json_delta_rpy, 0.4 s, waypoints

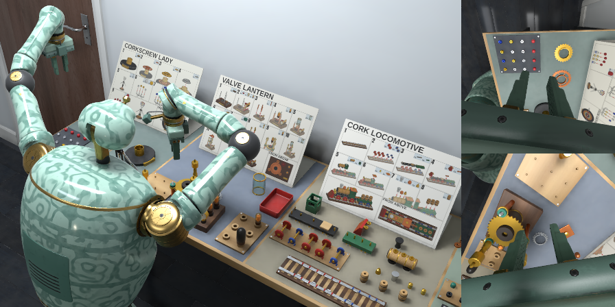R 439 -24 201, 0 -1 -100, 68 73 -1, 36. L 516 579 284, -1 0 -100, 97 -26 -1, 28. Base. Camera -683 -953 1299, 67 43 -60, 55 -84 2

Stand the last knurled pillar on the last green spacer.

{"right": {"position": {"x": -7.8, "y": 52.8, "z": -23.8}, "rotation": {"roll": 0.2, "pitch": 0.1, "yaw": 42.5}}, "left": {"position": {"x": -0.1, "y": -0.1, "z": 0.1}}}
